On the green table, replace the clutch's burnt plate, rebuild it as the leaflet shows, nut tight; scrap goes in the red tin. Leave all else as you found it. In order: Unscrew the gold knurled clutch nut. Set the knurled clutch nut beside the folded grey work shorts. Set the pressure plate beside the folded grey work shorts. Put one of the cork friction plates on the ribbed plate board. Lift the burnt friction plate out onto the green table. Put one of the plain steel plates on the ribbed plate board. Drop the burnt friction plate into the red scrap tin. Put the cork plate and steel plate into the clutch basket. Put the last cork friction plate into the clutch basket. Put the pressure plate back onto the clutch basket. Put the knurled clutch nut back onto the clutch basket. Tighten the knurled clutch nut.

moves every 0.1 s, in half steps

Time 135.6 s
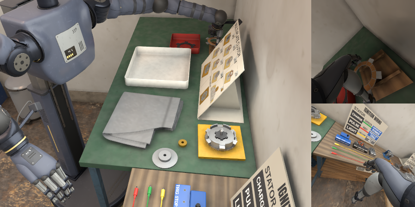C541 R424663359500600500588500452096t515488623i521606624m504606625r487607622l472604602e356557399 L574701616495600502487502401096t515520619i521385619m504386622r488393621l472395602e494635595

L495466496
L486460492500504500500
L468464482500508500500
L450472473500512500500
L431482461500516500500
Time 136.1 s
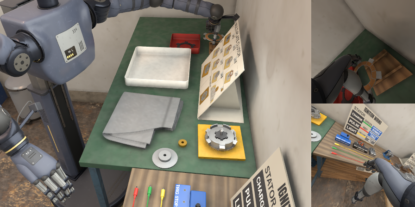C541 R424663359500600500588500452096t515488623i521606624m504606625r487607622l472604602e356557399 L568693612495600503481502402096t515520619i521385619m504386622r488393621l472395602e488630604

L417490450499518502500
L407496444499520502500
L404500441499522502500
L403502439499524502500
L410502434498526503500
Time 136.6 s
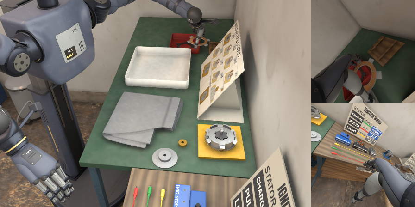C541 R424663359500600500588500452096t515488623i521606624m504606625r487607622l472604602e356557399 L545691597497600504463503407096t515520619i521385619m504386622r488393621l472395602e473623617

L422502421498530503500
L438502408499532502500
L457502397499534502500
L473502392499536502500t498496501m501506501
L480502390499536502500
